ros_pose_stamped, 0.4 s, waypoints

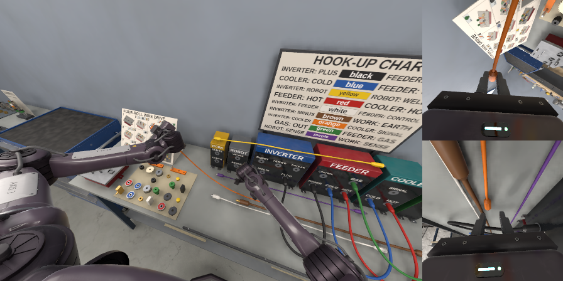R 544 -127 934, 4 -63 -78, 100 3 2, 31. L 560 451 1208, 50 82 -27, -80 32 -50, 18. Base. Camera 136 29 1609, 71 24 -66, 32 -95 0
right_pose: {position: {x: 0.5443, y: -0.1270, z: 0.9343}, orientation: {x: 0.660, y: 0.673, z: -0.224, w: 0.246}}
right_gripper: {position: 0.0306}
left_pose: {position: {x: 0.5599, y: 0.4508, z: 1.2079}, orientation: {x: -0.566, y: 0.563, z: 0.144, w: 0.585}}
left_gripper: {position: 0.0176}
base: {forward: 0.0000, left: 0.0000, turn_left: 0.000}

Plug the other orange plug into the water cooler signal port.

right_pose: {position: {x: 0.5362, y: -0.1346, z: 0.9046}, orientation: {x: 0.675, y: 0.646, z: -0.258, w: 0.247}}
right_gripper: {position: 0.0257}
left_pose: {position: {x: 0.5601, y: 0.4513, z: 1.2076}, orientation: {x: -0.566, y: 0.563, z: 0.144, w: 0.585}}
left_gripper: {position: 0.0000}
base: {forward: 0.0000, left: -0.0001, turn_left: 0.000}
